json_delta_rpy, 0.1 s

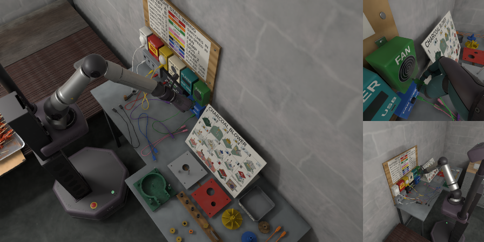R 661 -309 210, 62 9 -78, 14 -99 0, 1, tips 17 35 124, 16 57 125, 6 45 62, -10 43 56, -22 42 50. Base. Camera 27 -1000 1634, 32 39 -87, 79 -61 1

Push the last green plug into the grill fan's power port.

{"arm": {"position": {"x": 0.6, "y": -0.8, "z": -1.0}, "rotation": {"roll": -0.1, "pitch": 0.8, "yaw": -0.5}, "grip": 0.00}}
